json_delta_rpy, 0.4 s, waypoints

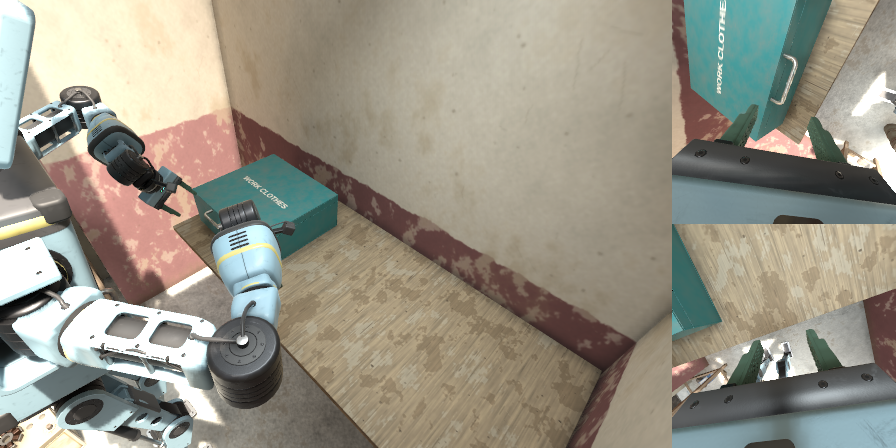R 393 -274 244, 20 -3 -98, -14 -99 0, 61. L 380 145 240, 53 5 -85, -84 -9 -53, 70. Base. Camera 99 -784 924, 53 52 -66, 71 -70 2

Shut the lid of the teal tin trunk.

{"right": {"position": {"x": -0.1, "y": -0.1, "z": 0.1}}, "left": {"position": {"x": -7.3, "y": 3.6, "z": 26.9}, "rotation": {"roll": -0.5, "pitch": 7.2, "yaw": 3.0}}, "base": {"forward": -0.1, "left": 0.0, "turn_left": 0.0}}
